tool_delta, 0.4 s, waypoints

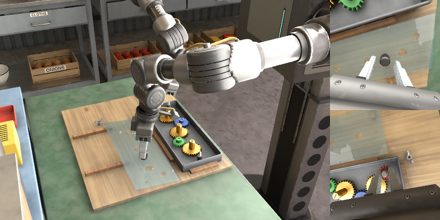R -34 722 1113, -38 91 -17, -41 0 91, 19. L -68 732 867, -11 99 -4, -8 -5 -100, 46. Base. Camera 791, 0 56 83, 100 0 0

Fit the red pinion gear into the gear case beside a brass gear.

R491501518500500500482 L503499520500500500500 B500500500
